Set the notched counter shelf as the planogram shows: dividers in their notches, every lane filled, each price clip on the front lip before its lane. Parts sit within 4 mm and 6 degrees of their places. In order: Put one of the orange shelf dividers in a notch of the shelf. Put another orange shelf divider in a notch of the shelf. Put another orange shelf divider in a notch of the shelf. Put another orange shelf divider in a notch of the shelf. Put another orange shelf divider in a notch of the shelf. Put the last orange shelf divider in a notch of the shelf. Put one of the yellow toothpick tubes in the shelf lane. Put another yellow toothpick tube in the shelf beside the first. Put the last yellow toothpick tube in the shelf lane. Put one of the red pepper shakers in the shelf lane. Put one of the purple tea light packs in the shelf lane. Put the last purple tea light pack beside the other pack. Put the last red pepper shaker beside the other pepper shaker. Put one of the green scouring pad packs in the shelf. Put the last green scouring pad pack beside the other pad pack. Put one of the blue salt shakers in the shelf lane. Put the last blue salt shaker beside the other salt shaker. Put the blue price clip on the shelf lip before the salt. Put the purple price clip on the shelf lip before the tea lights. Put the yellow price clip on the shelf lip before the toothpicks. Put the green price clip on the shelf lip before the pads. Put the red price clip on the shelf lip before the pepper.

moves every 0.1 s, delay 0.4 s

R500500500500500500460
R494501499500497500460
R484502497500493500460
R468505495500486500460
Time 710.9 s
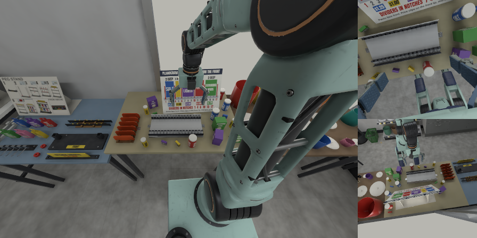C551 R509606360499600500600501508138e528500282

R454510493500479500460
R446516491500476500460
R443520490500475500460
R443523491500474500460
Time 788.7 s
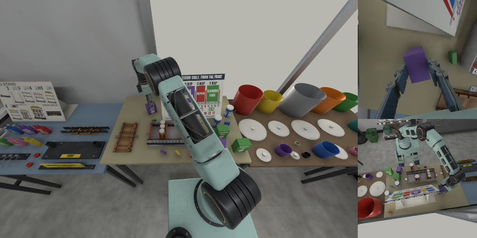C551 R446648402500600500547500412046e487548330

R500471492500501500500
R499469482500503500500
R500468465500506500500
R502470450500508500500
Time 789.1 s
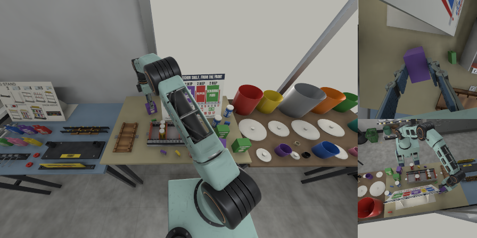C551 R446646402500600500547500412045e487548329

R509473443499510500500
R517475443499512500500
R529478449498513500500
R539482454498514499500
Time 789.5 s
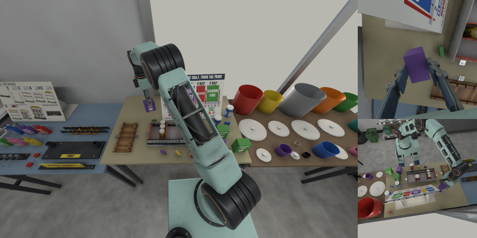C551 R446633394500600501543501410045e489535321

R551489465498514499500
R557496476499512499500
R559506487499511500500
R554515493499510500500
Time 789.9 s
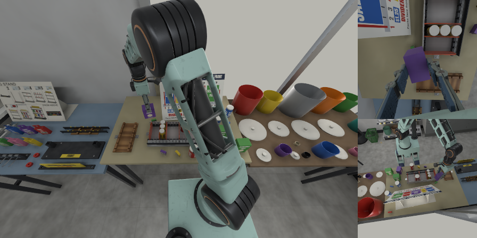C551 R454622371499600501527501404045e497515302

R536521498499506499500
R519521500
R506513501500501499500
hold
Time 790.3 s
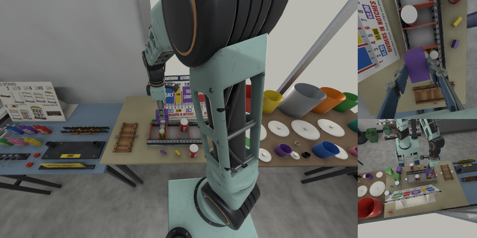C551 R480621359499600501506501400045e511504291

R500499500
hold
R500501500
R501509503500500499500
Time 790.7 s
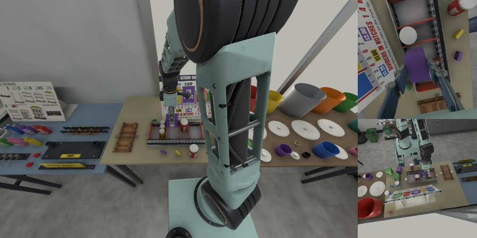C551 R488629359500600500502500400045e511505293

R501519505500499499500
R501528504
R500533501
R500526500
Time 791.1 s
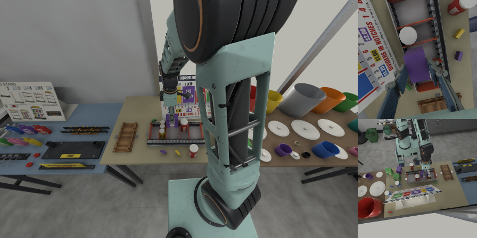C551 R488629359500600500502500400045e511505293

R500517499
R500507499500500500500
R500502499500500500510
R500500500500500500508
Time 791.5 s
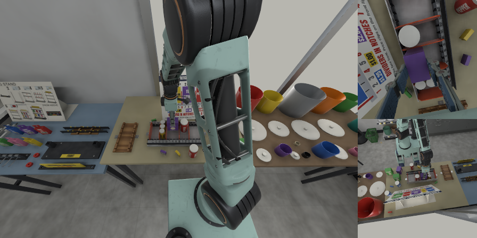C551 R488640361501600500503500400045e507509300

hold
hold
hold
hold
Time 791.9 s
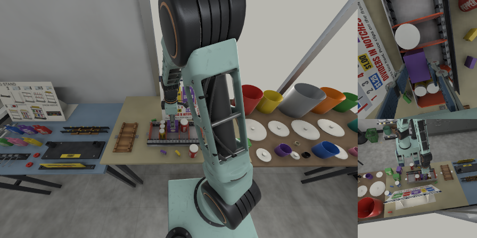C551 R488645360501600500503500400046e506511302

R500490500
R500480500
R500476500
R502478499500497500532
R510483492500479500500
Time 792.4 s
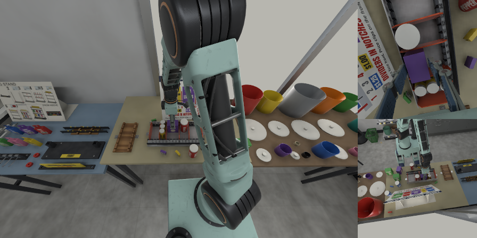C551 R488644360501600500503500400054e506510301

R519488484499460500500
R522493483499453500500
R521498486500454500500
R521502488500456500500
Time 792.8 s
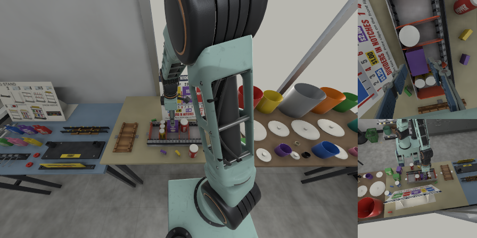C551 R489635360501600500505500400054e509507297

R522503489499456500500
R521503492499456500500
R521504494499456499500
R522504496499456499500
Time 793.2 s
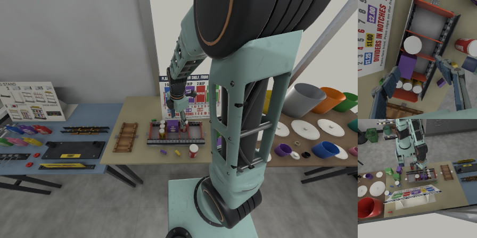C551 R497632354500600501564501423086e518503291

R523505497499456500500
R523505499500455500500
R523506501500456500500
R523506503500456500500
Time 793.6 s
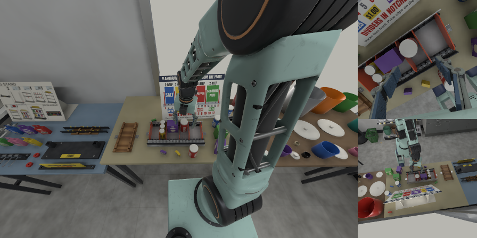C551 R507633350500600501598500480086e523502289

R524506505499456500500
R524506507499457499500
R522506508500460499500
R516505506500469500500
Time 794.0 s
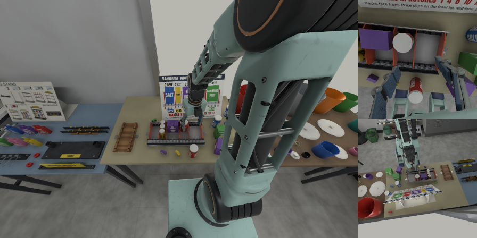C551 R518636350500600500585500552086e529502290

R511503504500480500500
R506501503500490500500
R502500501
hold
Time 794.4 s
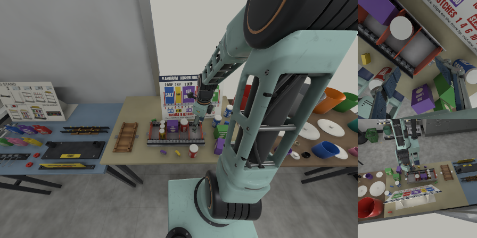C551 R527638353500600500544500590086e532503294

hold
B499500500
B491496500
R500500500 B477490500
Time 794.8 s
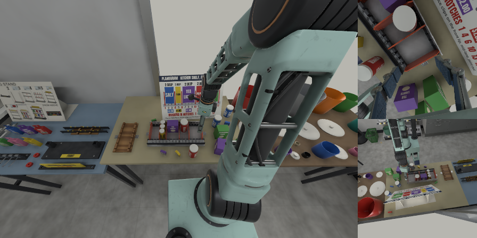C551 R530639354500600500527501596086e534504295

R501499499501500500500 B464483500
B456480500
B455479500
B463483500
